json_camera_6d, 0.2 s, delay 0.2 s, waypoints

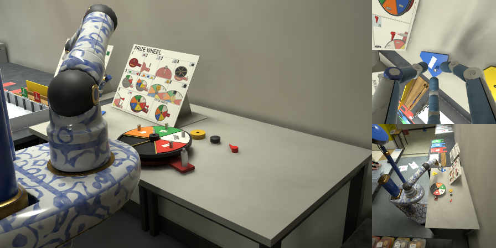R -367 -106 1674, 11 65 75, -68 60 -42, 26, tips 0 -21 147, 18 11 147, -18 10 147. Base. Camera 576, -2 -94 -35
{"arm": {"position": [-0.367, -0.106, 1.674], "rotation": [0.722, 0.469, -0.509, -0.683, 0.601, -0.415], "gripper": 0.026, "thumb": [0.000, -0.021, 0.147], "index": [0.018, 0.011, 0.147], "middle": [-0.018, 0.010, 0.147]}, "base": [0.000, 0.000, 0.000]}

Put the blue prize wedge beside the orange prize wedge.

{"arm": {"position": [-0.404, -0.094, 1.730], "rotation": [0.958, 0.102, -0.267, -0.238, 0.803, -0.546], "gripper": 0.026, "thumb": [0.000, -0.021, 0.147], "index": [0.019, 0.010, 0.147], "middle": [-0.018, 0.010, 0.147]}, "base": [0.000, 0.000, 0.000]}
